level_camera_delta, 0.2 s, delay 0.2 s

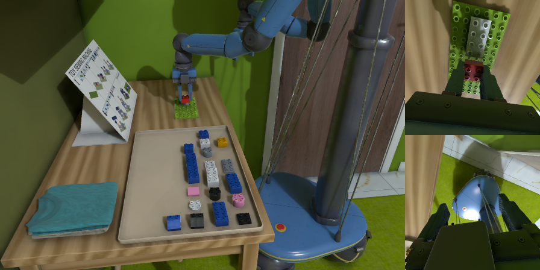R 182 416 1414, 0 100 -1, 78 0 62, 94. L -81 521 1184, 0 100 0, 100 0 10, 30. Base. Camera 574, -1 51 86, 100 2 0

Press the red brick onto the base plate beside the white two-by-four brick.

R500500500 L499512501500500500471 B500500500
